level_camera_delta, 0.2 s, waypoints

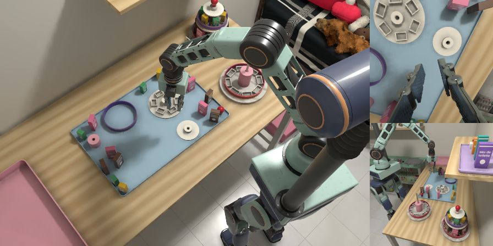R -18 1177 739, 1 100 0, 97 -1 -22, 28. Base. Camera 1374, 2 87 49, 100 -2 0

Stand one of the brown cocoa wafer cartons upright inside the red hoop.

R459509468501504501500
